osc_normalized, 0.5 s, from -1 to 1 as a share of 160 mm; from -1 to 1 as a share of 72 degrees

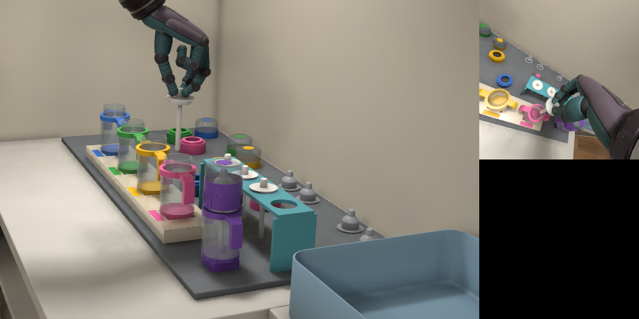R 545 -167 1052, 0 0 -100, 99 -12 0, 3, tips 15 36 124, 24 53 125, 6 54 125, -10 42 56, -22 41 51. Base. Camera 102 -1340 1315, 41 87 -29, 91 -41 4

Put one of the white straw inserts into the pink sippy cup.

[-0.013, 0.006, -0.281, 0.009, -0.018, 0.000, 1.00, 0.000, 0.000, 0.000, 0.000, 0.000, 0.000, 0.000, 0.000, 0.000, -0.005, 0.015, -0.009, -0.004, 0.010, -0.003, 0.000, 0.000, 0.000]
